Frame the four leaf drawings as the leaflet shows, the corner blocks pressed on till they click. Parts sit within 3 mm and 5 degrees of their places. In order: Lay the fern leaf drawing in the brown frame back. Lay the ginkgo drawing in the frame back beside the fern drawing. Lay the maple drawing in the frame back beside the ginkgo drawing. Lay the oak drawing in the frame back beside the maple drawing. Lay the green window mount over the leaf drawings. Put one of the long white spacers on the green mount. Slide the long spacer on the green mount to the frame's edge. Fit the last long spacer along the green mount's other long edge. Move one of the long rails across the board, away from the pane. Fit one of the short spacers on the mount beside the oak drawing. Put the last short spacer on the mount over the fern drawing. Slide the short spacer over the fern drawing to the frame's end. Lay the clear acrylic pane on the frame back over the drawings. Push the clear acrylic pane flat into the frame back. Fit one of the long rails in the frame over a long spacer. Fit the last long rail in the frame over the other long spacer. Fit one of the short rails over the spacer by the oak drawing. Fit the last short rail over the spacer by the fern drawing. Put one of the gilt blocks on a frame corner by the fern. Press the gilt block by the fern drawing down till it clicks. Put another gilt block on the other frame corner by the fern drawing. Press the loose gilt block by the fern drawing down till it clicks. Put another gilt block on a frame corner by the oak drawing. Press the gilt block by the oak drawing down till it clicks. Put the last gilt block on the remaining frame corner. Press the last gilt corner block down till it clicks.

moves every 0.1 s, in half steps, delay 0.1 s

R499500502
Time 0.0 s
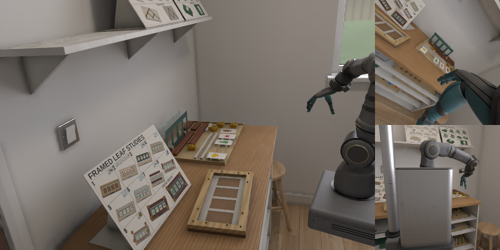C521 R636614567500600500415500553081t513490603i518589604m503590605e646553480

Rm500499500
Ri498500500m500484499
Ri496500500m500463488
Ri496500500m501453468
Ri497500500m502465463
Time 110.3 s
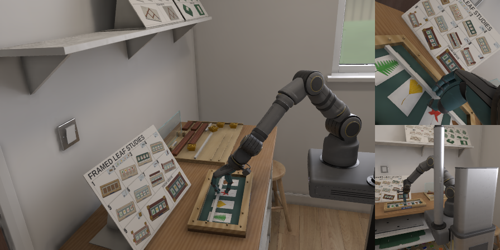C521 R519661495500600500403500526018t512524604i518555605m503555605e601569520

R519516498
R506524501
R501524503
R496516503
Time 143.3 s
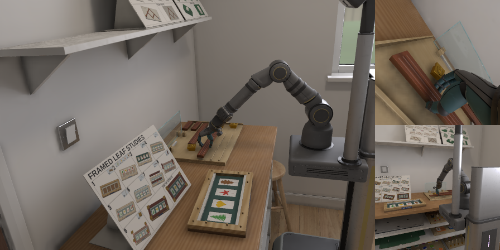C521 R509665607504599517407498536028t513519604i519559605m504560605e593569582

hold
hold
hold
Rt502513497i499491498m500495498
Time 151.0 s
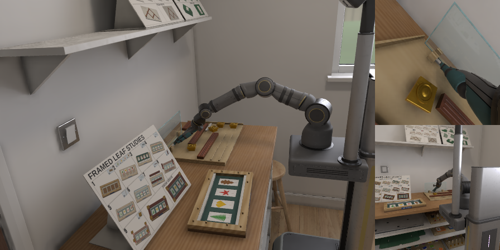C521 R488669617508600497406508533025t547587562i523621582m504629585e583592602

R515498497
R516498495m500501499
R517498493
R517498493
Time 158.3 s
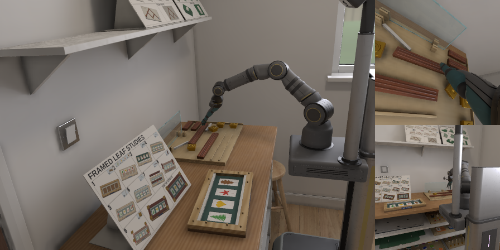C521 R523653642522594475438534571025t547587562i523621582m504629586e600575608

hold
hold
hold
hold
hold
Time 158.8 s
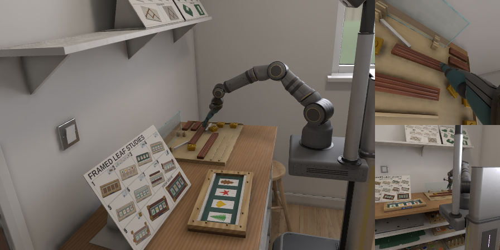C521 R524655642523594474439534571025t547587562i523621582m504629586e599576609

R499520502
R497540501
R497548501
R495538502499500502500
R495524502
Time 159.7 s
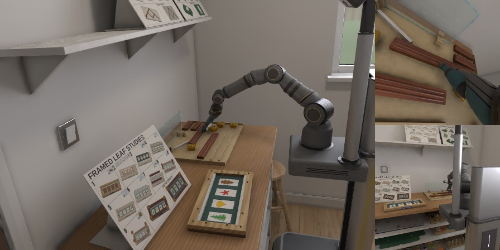C521 R522663643522594474439534571025t547587562i523621582m504629586e597580610

R485500508
R489500503
R495498502
R500496500
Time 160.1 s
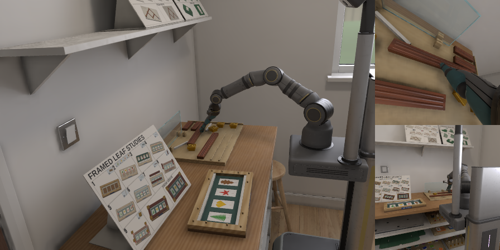C521 R520664644522594474439534571025t547587562i522620582m504629586e595582611

R505488498i500500499
R508464497
R511444497
R508450497
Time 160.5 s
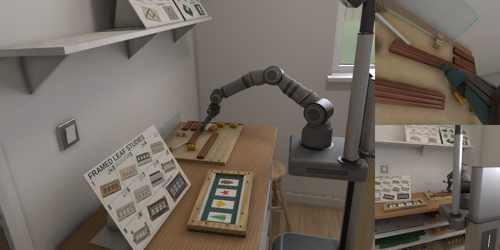C521 R520662643522594474439534571025t547587562i522620581m504629586e596581610

R504470500
hold
hold
R500498500
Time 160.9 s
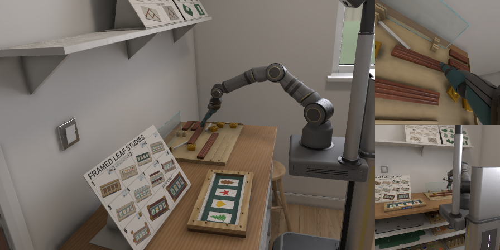C521 R521655643522594474439534571025t547587562i522620581m504629586e598578609

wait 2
Rt503499501i500499502
Rt516484510i499492509m500495505
Rt518460525i497485515m500484513
Rt500436537i496478517m500470517
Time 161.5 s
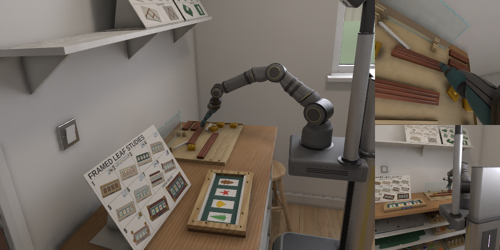C521 R521655643522594474439534571027t552584564i522618584m504628587e598578609

Rt464424533i497478514m500469513
Rt451439518i498483509m500480507
Rt464463504m500489502
Rt483482498
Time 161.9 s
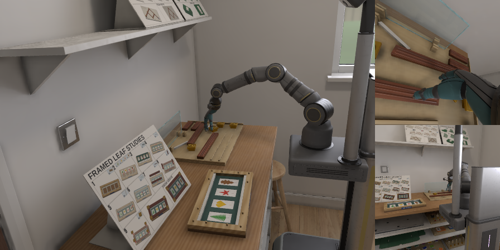C521 R521655643522594474439534571074t534507606i518594602m504595604e598578609

hold
Rt494497499
R499498511502496501500t495506501i500490502m500494501
R498496530504488506500t497512501i500484501m500489500
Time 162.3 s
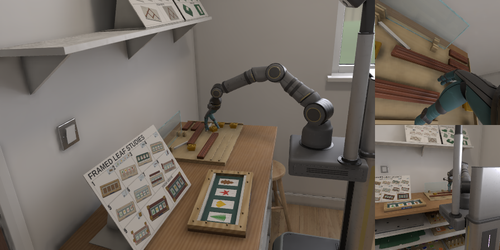C521 R521655643522594474439534571081t516490604i518590604m504590605e598578609

R495492554508478511500t499512501i500485501m500488500
R494488573511470517500t500511500i500489500m500488500
R494486587514464521500t500510500i500489500m500488500
R495486594516462522500t500510500i500488500m500488500
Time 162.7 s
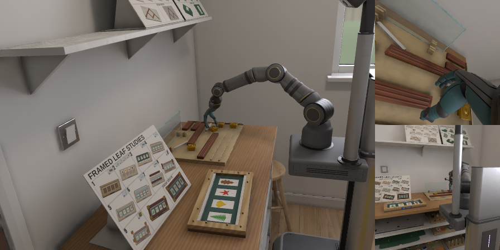C521 R520654650520596479430528566059t513503605i518573605m504577605e599579612

R494486596515460523500t500510500i500488500m500488500
R494488596515460523500t500509500i500489500m500488500
R492492595515462523500t500510500i500494500m500489500
R494500591516464522500t500509500i500496500m500495500
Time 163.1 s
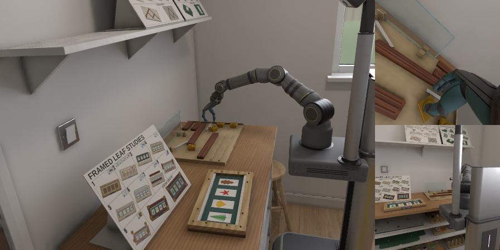C521 R518652666511599491414514550033t513515605i518558606m504562605e603585620

R496514574513472518500t500505500m500496500
R499532546508482511500t500503499i500498499
R501536521t501509497i500494498m500496499
R500526504t500502500i500501500m500499500
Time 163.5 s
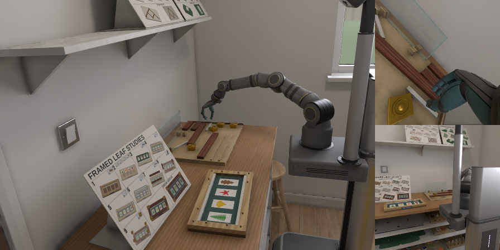C521 R517654679501600499406501534019t513523605i518554605m504555605e604595627

R500512500i500502501
Ri500503501m500501500
hold
hold
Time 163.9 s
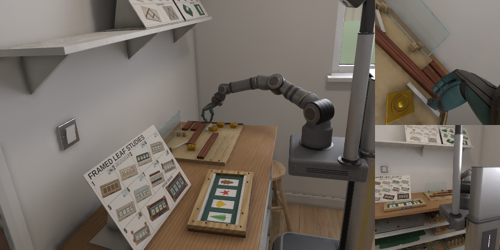C521 R517657680500600500406500533017t513525605i518554605m504554605e604597628

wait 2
R500516500
R501532498502500501500
R501544498
R500542500
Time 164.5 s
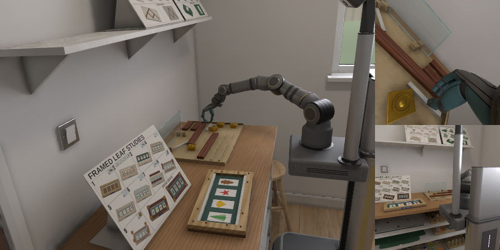C521 R517660680500600500406500533017t513525605i518554605m504554605e604597628

R503532499
R506522496
R511514497
R511510497
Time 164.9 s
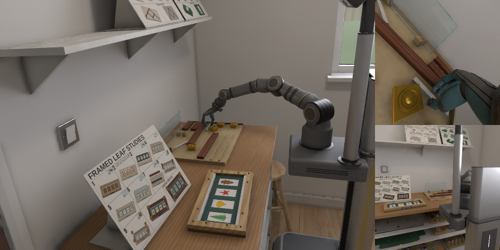C521 R518666680500600500406500533017t513525605i518554605m504554605e604599629

R508508497
hold
hold
hold
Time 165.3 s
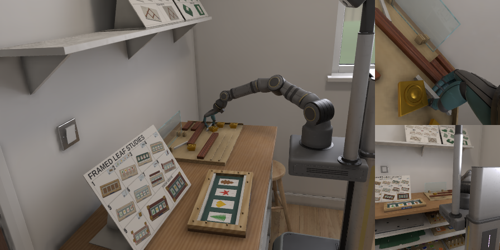C521 R519667679500600500406500533017t513525605i518554605m504554605e606598629

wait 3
Rt500506500i500495500m500496500
hold
Rt500506500i500494500m500496500
Rt500506500i500494500m500495500
Rt500501499i500499499
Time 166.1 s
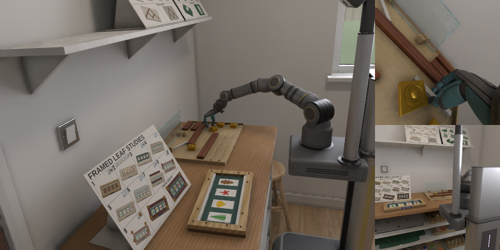C521 R519667679500600500406500533009t513529605i518550606m504551605e606598629

Rt500504499i500497499m500500499
Rt501509497i499495498m500500499
hold
R500490500i500494498m500498499
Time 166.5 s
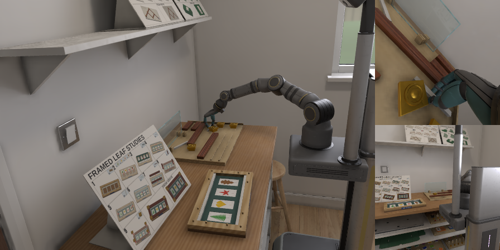C521 R519667679500600500406500533007t513530605i518549606m504550605e606598629

R500474500i500494498
R500460500
R500456500
R500466500
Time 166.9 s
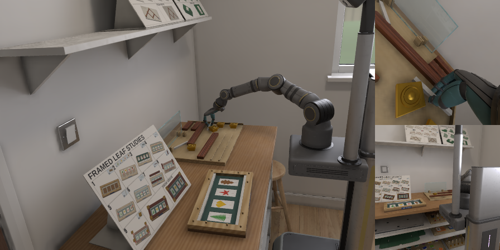C521 R519664679500600501406500533006t513531605i518549606m504550605e606596629

hold
R500492500
hold
hold
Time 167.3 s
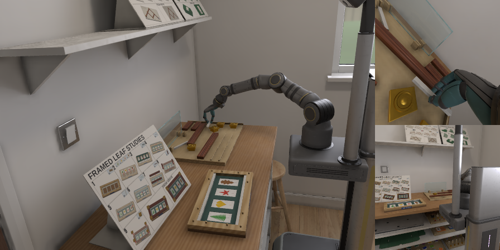C521 R519660679500600501406500533006t513530605i518549606m504550605e606595628

R500492473500492500500e515486501
R501486442500484500500
R501476406500476500500
R500470386500470500500
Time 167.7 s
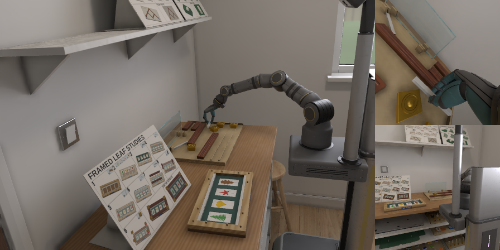C521 R519658674500600501404500528006t513530605i518549606m504550605e608593628

R500468372498466499500
R499468365498462499500
R500468363498462499500
R500468363498462499500
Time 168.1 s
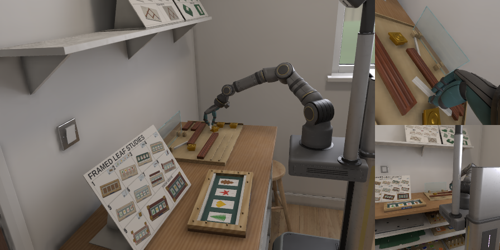C521 R519653653500600501400500509006t513531605i518549606m504550605e613582625

R500468363498462499500
R500468363498462499500
R500468363498462499500e513472480
R501470361498462499500e509478482
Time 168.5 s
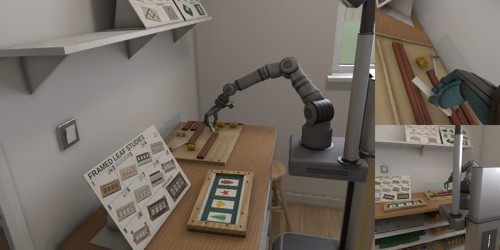C521 R519648630500600501401500488006t513531605i518549606m504550605e617575620

R501472361498462499500
R503476362500460500500
R505482363500460500500
R508488362500458500500
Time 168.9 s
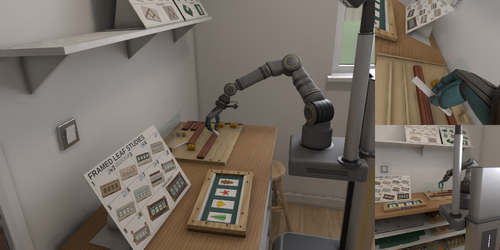C521 R520644607500600501406500466006t513531605i518549606m504550605e617571617

R508492361498458499500
R508498361497456501500
R510502361497454501500
R512508362498454499500
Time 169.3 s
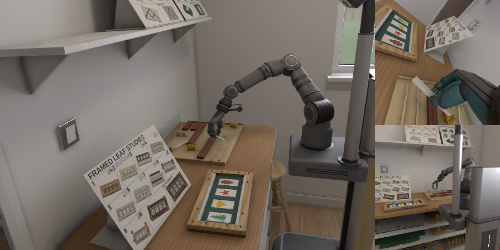C521 R521643584500600501417500444006t513531605i518549606m504550605e615570614

R514512363498454499500
R516518364500454500500
R516520364500452500500
R517522365500452500500
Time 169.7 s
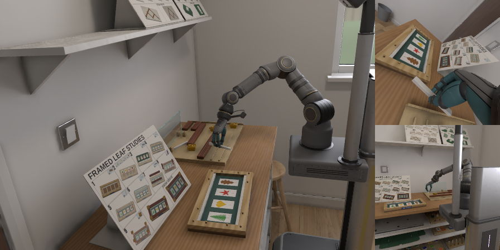C521 R524645560500600500435500424006t513531605i518549606m504550605e608572612

R517524365498452499500e431538476
R516526367497452501500
R516530373497454501500
R515538387499460502500
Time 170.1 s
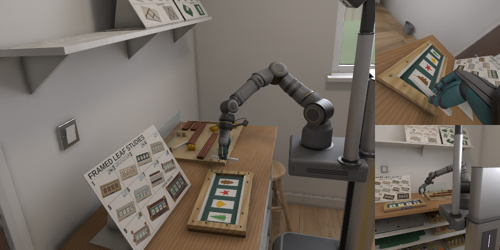C521 R526649538500600500459500409006t513531605i518549606m504550605e596577607

R511546422500472500500
R508548459
R502536487
hold
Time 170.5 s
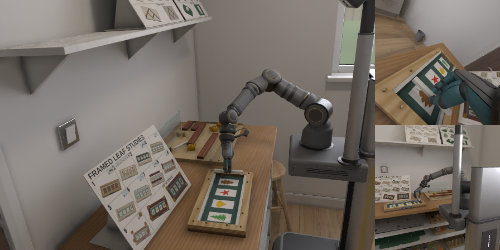C521 R528657525500600500473500404006t513531605i518549606m504550605e587584601

hold
hold
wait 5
R498506504501502512500
R497514505505504521500
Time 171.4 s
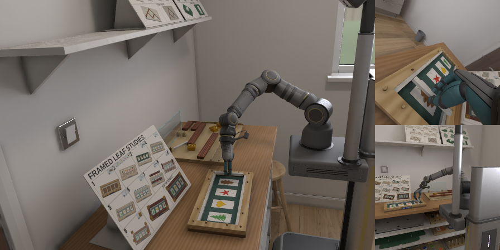C521 R528658525500600500473500404006t513531605i518549606m504550605e586585601

R497522505505504521500
R500524504
R501520503
R504512502
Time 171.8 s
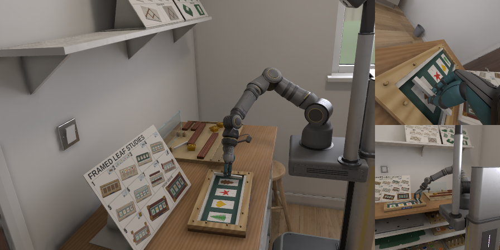C521 R527661525490599502472500404006t513531605i518549606m504550605e588582600

R507504499
R510500498
hold
R504500500
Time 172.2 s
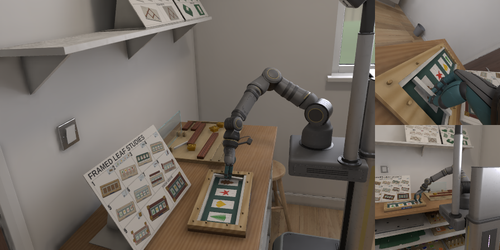C521 R528663525490599503472500404006t513531605i518549606m504550605e588582600

R502504501497500492500
R499508502496500487500
R496510503494500481500
R496510503494500481500
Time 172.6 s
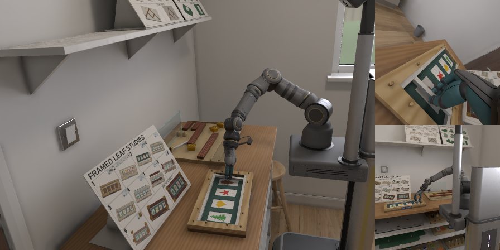C521 R529664525493600502471499404006t513531605i518549606m504550605e587583601

R496506503
hold
hold
hold
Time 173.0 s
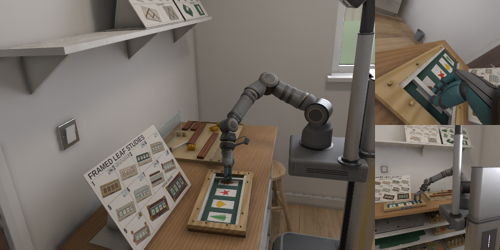C521 R528665525501600499471499404006t513531605i518549606m504550605e585588601

Rt501506498i500496498
Rt500502500i500498500m500499500
Rt500499500i500501500m500501500
Rt500499500i500501500m500502500
